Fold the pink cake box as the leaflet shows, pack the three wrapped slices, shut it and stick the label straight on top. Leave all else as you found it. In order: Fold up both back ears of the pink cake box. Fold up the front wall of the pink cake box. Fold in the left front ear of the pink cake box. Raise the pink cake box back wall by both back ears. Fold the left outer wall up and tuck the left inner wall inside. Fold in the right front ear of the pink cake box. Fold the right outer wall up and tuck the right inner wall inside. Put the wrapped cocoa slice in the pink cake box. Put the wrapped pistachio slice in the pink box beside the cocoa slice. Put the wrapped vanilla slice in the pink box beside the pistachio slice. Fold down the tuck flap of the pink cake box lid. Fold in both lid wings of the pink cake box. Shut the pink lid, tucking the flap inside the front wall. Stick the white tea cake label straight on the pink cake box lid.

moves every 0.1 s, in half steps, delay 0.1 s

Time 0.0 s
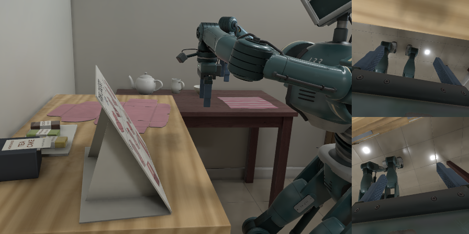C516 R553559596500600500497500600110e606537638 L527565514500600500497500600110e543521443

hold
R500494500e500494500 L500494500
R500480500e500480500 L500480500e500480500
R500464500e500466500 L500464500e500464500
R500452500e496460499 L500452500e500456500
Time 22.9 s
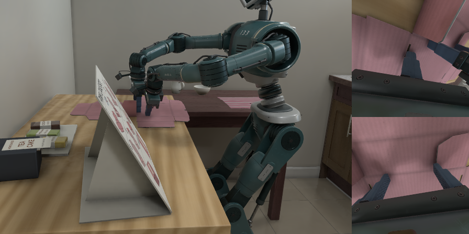C516 R460599617498600504482496598093e503529676 L475600594482589543478454586000e531539514

R519488492 L500510503497502500500
R521482509496502499500 L515492507488512503500
R530488523497502498530e506484545 L531474512479522504500
R539498548e509488563 L544470524477516507500
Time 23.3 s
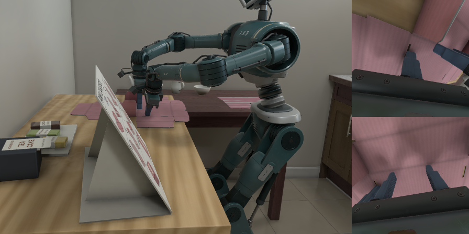C516 R465597617500600500488500599066e503527683 L476598595483591539483458589000e530536516

R541508568500500500500e515492578 L555478530477506510500
R536516571 L561486535479500511500
R524518560503500500500 L560486537480498510500
R513524535 L560488537480496510500
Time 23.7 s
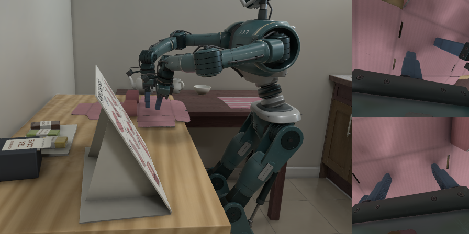C516 R473598631500600500488500599098e507527697 L488593602478594524490473596000e526531520

R503528512 L560490537481496511500e473480547
R500528500 L563488536481496511500e471476556
R500532500e499512494 L558490533481496511500
R502532501e499508494 L534494521488498506500
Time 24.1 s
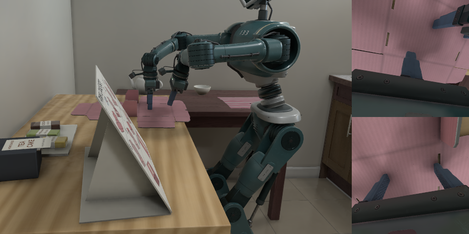C516 R474601633499600500488500599099e507528698 L501591609470595510489486598000e520526532

hold
hold
hold
L540516504493502512500
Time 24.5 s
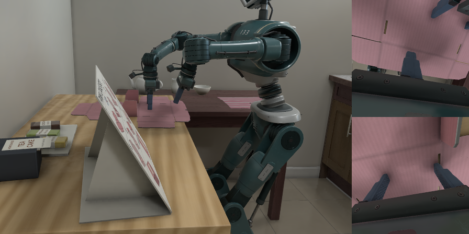C516 R474601633499600500488500599099e507528698 L504590611468594506488489599000e519526534

L585530508485502526500
L605536511481504534500
L594538510484502533500
L543554503492502524500
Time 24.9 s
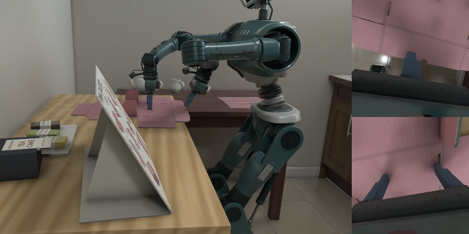C516 R474601633499600500488500599099e507528698 L521596612450587498492498600000e516532552

L490566500497500513500e502532530
L461550495e501508498
L460518496500500500500e500492487
L471486498506500499500
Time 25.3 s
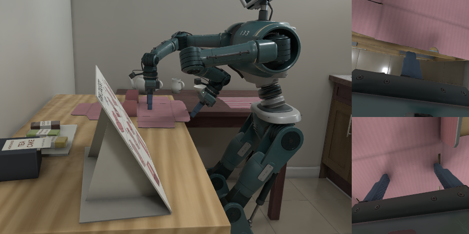C516 R474601633500600500488500599099e507528698 L520606612443582495491500600000e516535554

L484470501510500500500
R502532501 L483456502514500501500
L475450503517500501500
L463448502519500502500
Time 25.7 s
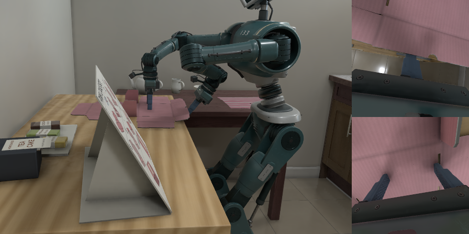C516 R473601633499600500489500599099e507528698 L518599612443582502492492599000e516531547

L452450500520500500500
L446458498523502493500e516466424
L442466493525504484500e524466417
L438476492524508476500e530478412
